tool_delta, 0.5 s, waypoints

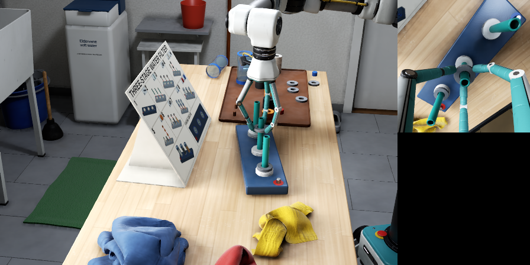R 174 708 1422, 1 100 0, 99 -1 15, 36, tips 0 -22 199, 22 13 199, -22 13 199. Base. Camera 1642, 0 46 89, 100 0 0

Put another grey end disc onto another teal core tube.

R500500558500500500485t500506498i491495498m508496498 B500500500
